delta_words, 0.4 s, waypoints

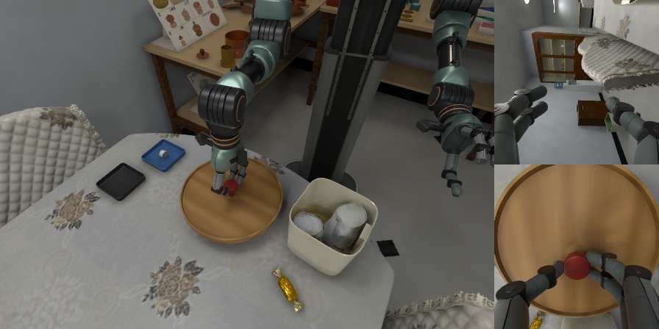R -48 523 399, 0 100 0, 51 0 86, 25, tips 0 -23 145, 12 20 146, -12 20 147. L 411 392 317, -28 4 -96, 1 100 4, 75, tips 0 47 145, 12 -46 147, -12 -46 147. Base. Camera 611, -1 75 66, 100 1 0

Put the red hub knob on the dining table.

R left 13 up 19 away 2 cw 11 close 15t500524490i500481492m500479492 L right 0 open 1t500500500i500500500m500500500 B500500500
